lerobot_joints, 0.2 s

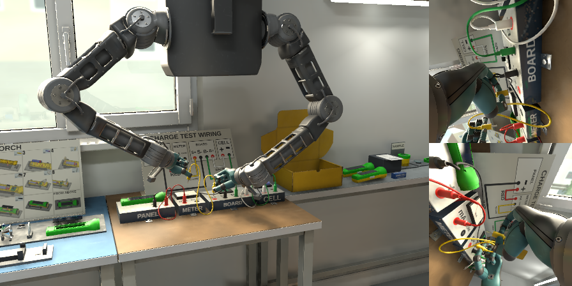R joints 26 55 -119 118 -80 24 -1, -63 -68 146, -1 85 -52, -100 -2 -1, 1, tips 20 34 106, 20 55 109, 6 46 63, -10 43 56. L joints 8 35 -91 93 -84 61 -8, -66 11 83, -36 -83 -43, 93 -36 -8, 2, tips 19 -33 107, 19 -54 109, 6 -45 62, -10 -43 56. Torso joints 531. Base. Camera 1320 -423 543, -93 30 -19, 31 95 -2
{"right_j1.pos": 26.2, "right_j2.pos": 54.9, "right_j3.pos": -119.4, "right_j4.pos": 117.5, "right_j5.pos": -80.0, "right_j6.pos": 24.4, "right_j7.pos": -1.4, "right_grip.pos": 1, "right_thumb_x.pos": 20.0, "right_thumb_y.pos": 34.2, "right_thumb_z.pos": 106.4, "right_index_x.pos": 20.1, "right_index_y.pos": 55.4, "right_index_z.pos": 108.7, "right_middle_x.pos": 6.3, "right_middle_y.pos": 45.6, "right_middle_z.pos": 62.9, "right_ring_x.pos": -10.1, "right_ring_y.pos": 43.4, "right_ring_z.pos": 55.9, "left_j1.pos": 7.5, "left_j2.pos": 35.0, "left_j3.pos": -90.7, "left_j4.pos": 92.8, "left_j5.pos": -84.4, "left_j6.pos": 61.3, "left_j7.pos": -7.8, "left_grip.pos": 2, "left_thumb_x.pos": 18.8, "left_thumb_y.pos": -32.9, "left_thumb_z.pos": 107.1, "left_index_x.pos": 18.6, "left_index_y.pos": -53.8, "left_index_z.pos": 109.1, "left_middle_x.pos": 6.4, "left_middle_y.pos": -45.4, "left_middle_z.pos": 62.5, "left_ring_x.pos": -10.0, "left_ring_y.pos": -43.5, "left_ring_z.pos": 55.9, "t1.pos": 531.4, "forward.pos": 0.0, "left.pos": 0.0, "turn_left.pos": 0.0}

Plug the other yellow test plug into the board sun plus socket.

{"right_j1.pos": 26.2, "right_j2.pos": 54.9, "right_j3.pos": -119.4, "right_j4.pos": 117.5, "right_j5.pos": -80.1, "right_j6.pos": 24.4, "right_j7.pos": -1.4, "right_grip.pos": 0, "right_thumb_x.pos": 21.3, "right_thumb_y.pos": 45.1, "right_thumb_z.pos": 101.0, "right_index_x.pos": 20.7, "right_index_y.pos": 46.1, "right_index_z.pos": 103.3, "right_middle_x.pos": 6.3, "right_middle_y.pos": 45.6, "right_middle_z.pos": 63.0, "right_ring_x.pos": -10.1, "right_ring_y.pos": 43.7, "right_ring_z.pos": 55.6, "left_j1.pos": 7.5, "left_j2.pos": 34.9, "left_j3.pos": -90.7, "left_j4.pos": 92.7, "left_j5.pos": -84.4, "left_j6.pos": 61.3, "left_j7.pos": -7.9, "left_grip.pos": 0, "left_thumb_x.pos": 18.0, "left_thumb_y.pos": -39.0, "left_thumb_z.pos": 103.0, "left_index_x.pos": 21.7, "left_index_y.pos": -41.7, "left_index_z.pos": 101.1, "left_middle_x.pos": 6.4, "left_middle_y.pos": -45.4, "left_middle_z.pos": 62.7, "left_ring_x.pos": -10.0, "left_ring_y.pos": -43.5, "left_ring_z.pos": 56.0, "t1.pos": 531.4, "forward.pos": 0.0, "left.pos": 0.0, "turn_left.pos": 0.0}
